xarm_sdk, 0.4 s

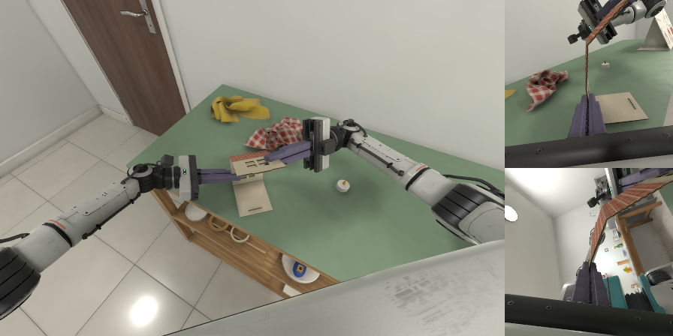R 418 -131 998, -30 94 17, -50 0 -87, 2. L 515 -61 835, 0 -96 -26, -100 0 0, 2. Base. Head -14 52. Camera 143 -18 1348, 60 -15 -79, -24 -97 0
right.set_servo_cartesian([418.1, -130.7, 998.2, -78.6, 28.0, 22.9])
right.set_gripper_position(16)
left.set_servo_cartesian([515.1, -61.0, 834.6, -179.7, -74.7, -90.4])
left.set_gripper_position(15)
base.move(0.0, 0.0, 0.0)
head.move(-14.0, 52.1)

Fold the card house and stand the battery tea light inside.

right.set_servo_cartesian([400.8, -130.3, 974.2, -85.5, 11.9, 20.4])
right.set_gripper_position(0)
left.set_servo_cartesian([514.9, -60.8, 834.2, -179.9, -74.8, -90.2])
left.set_gripper_position(0)
head.move(-14.0, 52.0)
